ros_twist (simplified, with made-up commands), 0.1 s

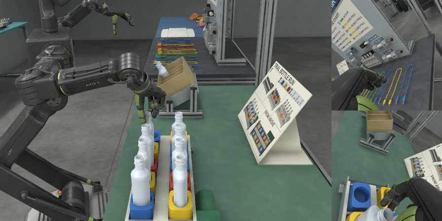R 325 -550 215, -1 5 -100, 68 73 3, 33, tips 15 23 125, 24 72 125, 6 71 125, -10 41 60, -22 40 55. L 373 413 337, 30 11 -95, -89 -32 -32, 96, tips 15 12 123, 21 -106 124, 4 -106 125, -13 -107 122, -28 -104 102. Base. Camera 158 -1523 654, 21 90 -39, 97 -23 -2

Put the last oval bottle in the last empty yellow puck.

right_twist: {linear: {x: 0.000, y: 0.000, z: 0.000}, angular: {x: 0.00, y: 0.00, z: 0.00}}
right_gripper: {position: 0.033}
right_thumb: {thumb_x: 0.000, thumb_y: 0.000, thumb_z: 0.000}
right_index: {index_x: 0.000, index_y: 0.000, index_z: 0.000}
right_middle: {middle_x: 0.000, middle_y: 0.000, middle_z: 0.000}
right_ring: {ring_x: 0.000, ring_y: 0.009, ring_z: 0.008}
right_little: {little_x: -0.008, little_y: -0.003, little_z: 0.012}
left_twist: {linear: {x: 0.000, y: 0.000, z: 0.000}, angular: {x: 0.00, y: 0.00, z: 0.00}}
left_gripper: {position: 0.096}
left_thumb: {thumb_x: 0.000, thumb_y: 0.000, thumb_z: 0.000}
left_index: {index_x: 0.000, index_y: 0.000, index_z: 0.000}
left_middle: {middle_x: 0.000, middle_y: 0.000, middle_z: 0.000}
left_ring: {ring_x: 0.000, ring_y: 0.000, ring_z: 0.000}
left_little: {little_x: 0.000, little_y: 0.000, little_z: 0.000}
cmd_vel: {linear: {x: 0.000, y: 0.000}, angular: {z: 0.00}}
